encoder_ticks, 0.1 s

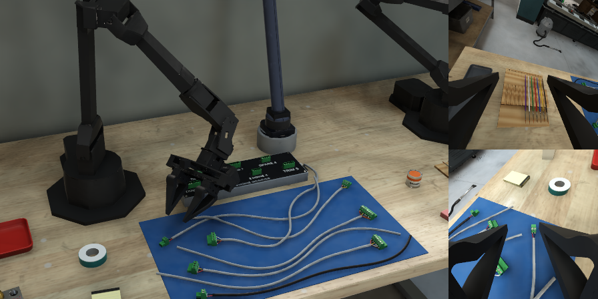R joints 63 4 133 -43 77 -31, 276 -342 68, 43 -63 -65, -86 -50 -9, 43. L joints -45 -56 153 55 61 123, 282 487 193, 81 -20 -55, -3 -95 31, 66. Camera 1178 -603 785, -80 31 -52, 36 93 1
2768,2096,3560,1559,2923,1692,43,1530,1406,3793,2678,2738,3450,66

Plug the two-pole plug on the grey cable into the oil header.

2752,2110,3549,1584,2924,1682,43,1530,1406,3793,2678,2738,3450,66
